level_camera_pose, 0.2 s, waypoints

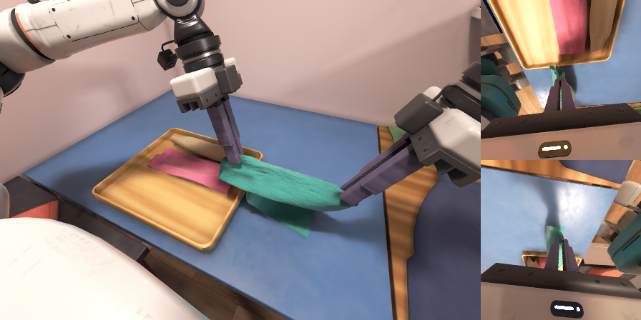R 181 256 204, -36 93 9, -42 -7 -90, 9. L -9 257 296, 28 94 -20, 42 7 90, 4. Base. Head 32 42. Camera 397, 0 67 74, 100 0 0
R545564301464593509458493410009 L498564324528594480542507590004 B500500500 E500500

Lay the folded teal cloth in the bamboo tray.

R536564303463592511458494409006 L489564325527594481542506590002 E501500
